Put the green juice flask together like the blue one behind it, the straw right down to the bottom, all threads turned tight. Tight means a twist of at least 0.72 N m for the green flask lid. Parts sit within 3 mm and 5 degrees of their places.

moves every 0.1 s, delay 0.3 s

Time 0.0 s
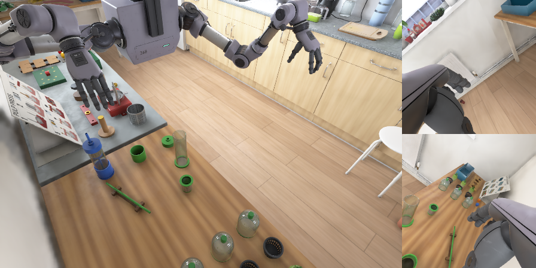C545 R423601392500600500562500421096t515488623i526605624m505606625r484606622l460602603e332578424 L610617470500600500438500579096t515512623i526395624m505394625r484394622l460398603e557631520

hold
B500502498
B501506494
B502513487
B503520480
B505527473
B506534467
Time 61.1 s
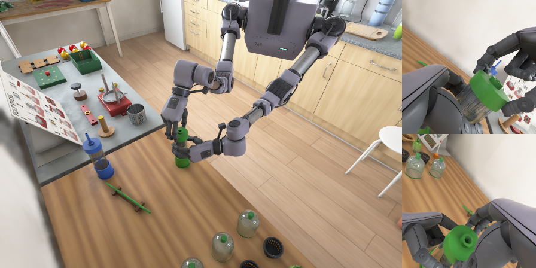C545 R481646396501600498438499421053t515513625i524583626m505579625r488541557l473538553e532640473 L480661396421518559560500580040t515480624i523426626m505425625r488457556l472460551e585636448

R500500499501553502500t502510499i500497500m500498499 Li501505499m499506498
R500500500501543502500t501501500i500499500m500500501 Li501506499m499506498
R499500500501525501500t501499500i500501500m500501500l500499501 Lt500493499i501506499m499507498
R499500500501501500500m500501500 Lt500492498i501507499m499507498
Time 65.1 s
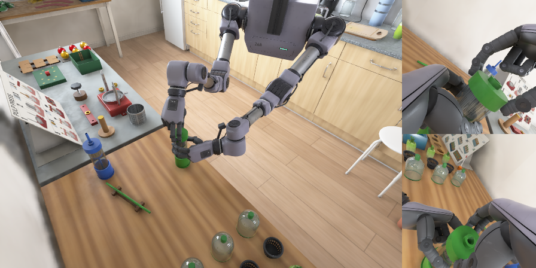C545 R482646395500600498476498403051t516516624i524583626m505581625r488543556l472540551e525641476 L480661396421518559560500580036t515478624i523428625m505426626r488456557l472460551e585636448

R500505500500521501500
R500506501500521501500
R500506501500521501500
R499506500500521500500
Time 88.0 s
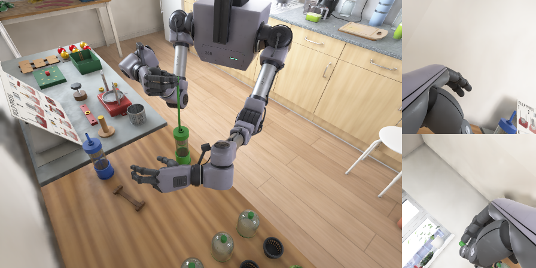C545 R481590397598499479479484403002t515538624i521556625m505554624r488543555l472540551e473661470 L461635349420524555560534572084t515503624i525404625m505404625r489460566l473462559e549648412

R499495499
R500492500
R500490500
R500493500
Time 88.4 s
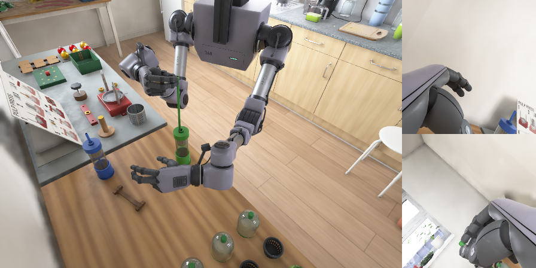C545 R481590397598499479479485403002t515538624i521556625m505553624r488543555l472540551e472660469 L461635350420524555560534572084t515503624i525404625m505404625r489460566l473462559e549648412

hold
hold
R502501501
R503502502
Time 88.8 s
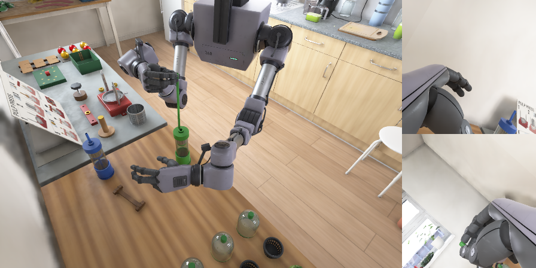C545 R481587397598499479479485403002t515538624i521556625m505553624r488543555l472540551e472659468 L461635350420524555560534572084t515503624i525404625m505404625r489460566l473462559e549648412

R504502502
R503503502
R501504501
R500506501
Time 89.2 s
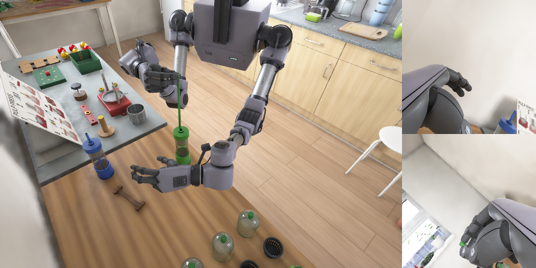C545 R482588397598499479479485403002t515538624i521556625m505553624r488543555l472540551e473659468 L461635350420524555560534572084t515503624i525404625m505404625r489460566l473462559e549648412

R500507500
R500507500
R500505500
hold
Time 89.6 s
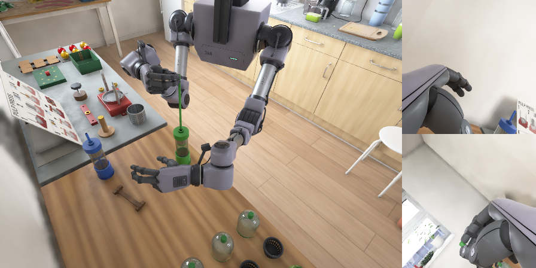C545 R483590397598499479479485403002t515538624i521556625m505553624r488543555l472540551e475661469 L461635350420524555560534572084t515503624i525404625m505404625r489460566l473462559e549648412

hold
hold
R499504500
R498508499500499499500
R496515499501499498500
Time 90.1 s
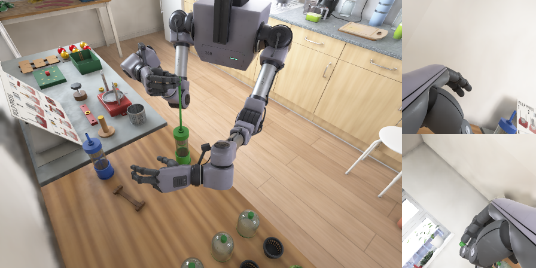C545 R483591397598499479479485403002t515538624i521556625m505553624r488543555l472540551e475661470 L461635350420524555560534572084t515503624i525404625m505404625r489460566l473462559e549648412

R495520499
R496526499500500498500
R497527499500500498500
R498527500
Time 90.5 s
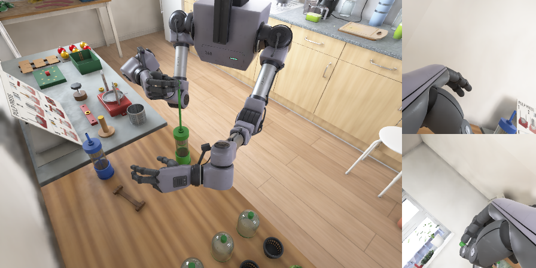C545 R481596397598497480480486403002t515538624i521556625m505553624r488543555l472540551e473664474 L461635350420524555560534572084t515503624i525404625m505404625r489460566l473462559e549648412

R499527500
R500530500
R500534500
R500538500
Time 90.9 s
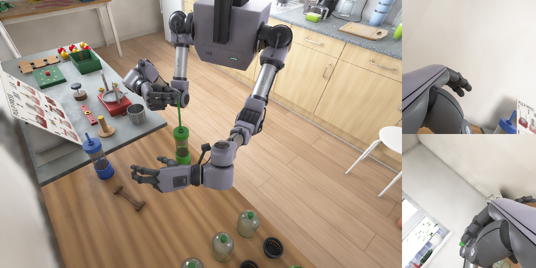C545 R480607397598496480480486403002t515538624i521556625m505553624r488543555l472540551e474668482 L461635350420524555560534572084t515503624i525404625m505404625r489460566l473462559e549648412

R500537500
R501530500
R500521500
R500510500
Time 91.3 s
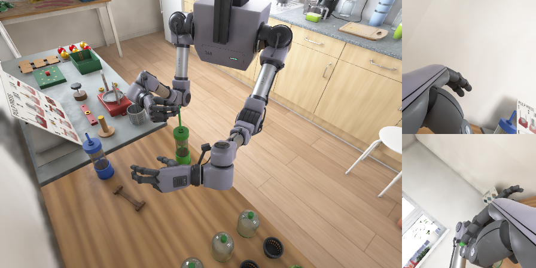C545 R480622397598496480480486403002t515538624i521556625m505553624r488543555l472540551e475672490 L461635350420524555560534572084t515503624i525404625m505404625r489460566l473462559e549648412

hold
hold
hold
hold
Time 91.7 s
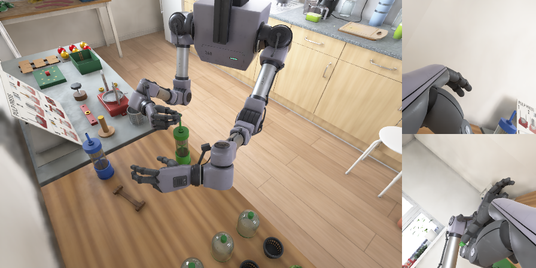C545 R481627397598496480480486403002t515538624i521556625m505553624r488543555l472540551e476673493 L461635350420524555560534572084t515503624i525404625m505404625r489460566l473462559e549648412

R500502500
R500506500
R500511500
R500514500
R500514500
R500512500
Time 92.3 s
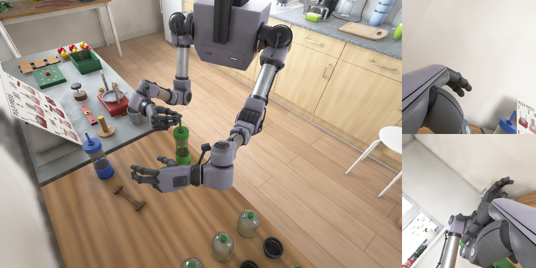C545 R481630397598496480480486403002t515538624i521556625m505553624r488543555l472540551e476673494 L461635350420524555560534572084t515503624i525404625m505404625r489460566l473462559e549648412

R500509500
R500506500
hold
Rt501513496i499493497m500492496
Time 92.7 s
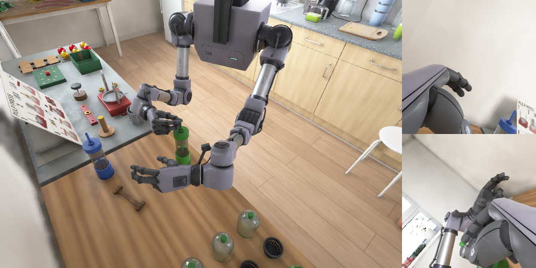C545 R481635397598496480480486403002t515538624i521556625m505553624r488543555l472540551e476674496 L461635350420524555560534572084t515503624i525404625m505404625r489460566l473462559e549648412

Rt500504499i500498499m500497499
Rt500499500i500501500m500501500
hold
Ri500501500m500501499
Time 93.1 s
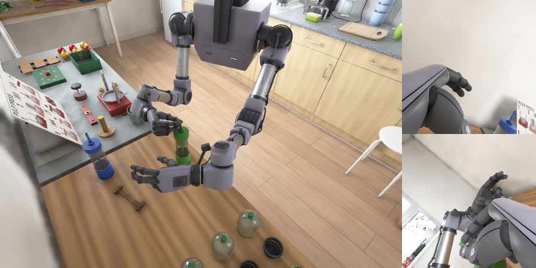C545 R481635397598496480480486403003t515537624i521556625m505554624r488543555l472540551e476674496 L461635350420524555560534572084t515503624i525404625m505404625r489460566l473462559e549648412

Rt500500499i500501500
Rt500497500i500503500m500503500
Rt500493500i501506500m500507501r500499503l500499502
Rm500507501r500498506l501498505
Rt500497500r500498507l501498505
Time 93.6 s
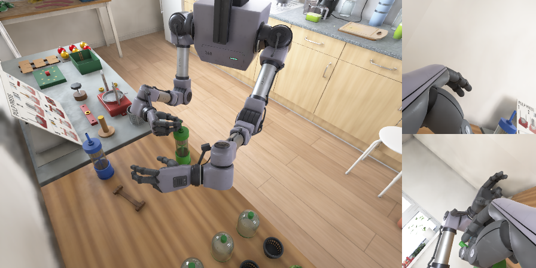C545 R481635397598496480480486403007t515535624i521558625m505556624r488543555l472540551e476674496 L461635350420524555560534572084t515503624i525404625m505404625r489460566l473462559e549648412

Rr500499506l500499505
Rm500501500r500499504l500500504
Rr500499503
hold
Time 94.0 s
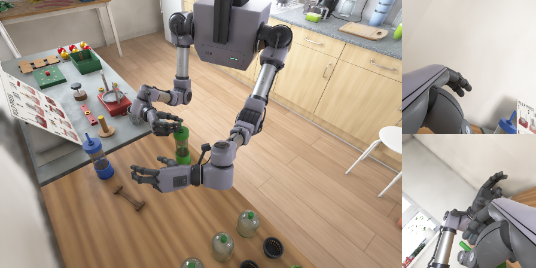C545 R481635397598496480480486403019t515530624i522564625m505563625r489541563l473537556e476674496 L461635350420524555560534572084t515503624i525404625m505404625r489460566l473462559e549648412

Rr500500501l500500501
hold
R498500500t500496500i500504500m500504500
R494499501t500493500i501507500m500507500
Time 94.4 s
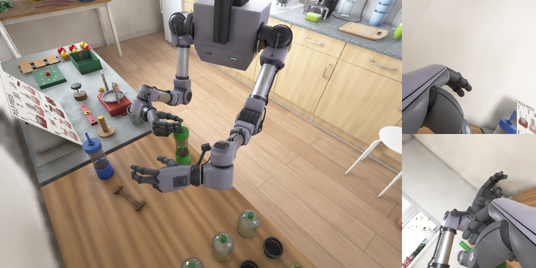C545 R481635397598496480480486403019t515530624i522564625m505564625r489540566l473538559e476674496 L461635350420524555560534572084t515503624i525404625m505404625r489460566l473462559e549648412

R487496503t500490500i501510500m500510500
R481492504
R480484505500501500500
R486474505501502500500
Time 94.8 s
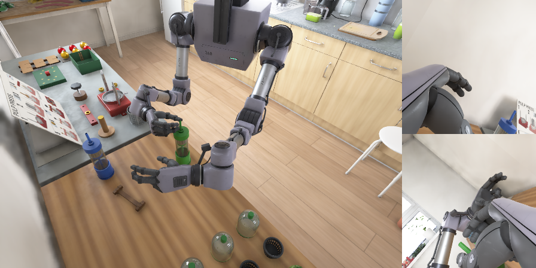C545 R478635397598496480480486403033t515523624i523571625m505571625r489540566l473538559e472674497 L461635350420524555560534572084t515503624i525404625m505404625r489460566l473462559e549648412

R492463504
R498458501500500500500
R501460498499499500500
R501469497499498499500
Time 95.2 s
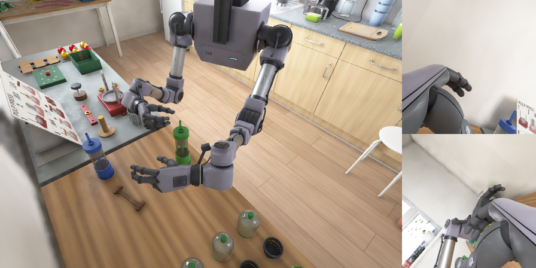C545 R472625399598496478478487403040t515519624i523575625m505574625r489540566l473538559e463672497 L461635350420524555560534572084t515503624i525404625m505404625r489460566l473462559e549648412

R500482498
R499492499
hold
R500500500
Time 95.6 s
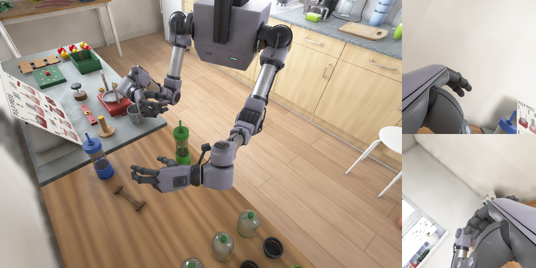C545 R472612399598496480480487403041t515519624i523575625m505574625r489540566l473538559e460669490 L461635350420524555560534572084t515503624i525404625m505404625r489460566l473462559e549648412

hold
hold
hold
hold
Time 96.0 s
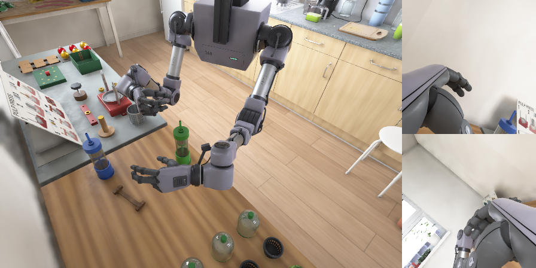C545 R472611399598495480480487403041t515519624i523575625m505574625r489540566l473538559e460669490 L461635350420524555560534572084t515503624i525404625m505404625r489460566l473462559e549648412

hold
hold
hold
hold
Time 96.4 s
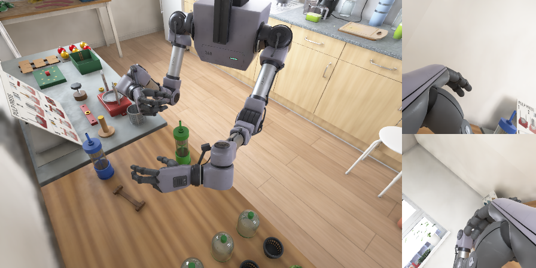C545 R472611399598495480480487403041t515519624i523575625m505574625r489540566l473538559e460669490 L461635350420524555560534572084t515503624i525404625m505404625r489460566l473462559e549648412

done
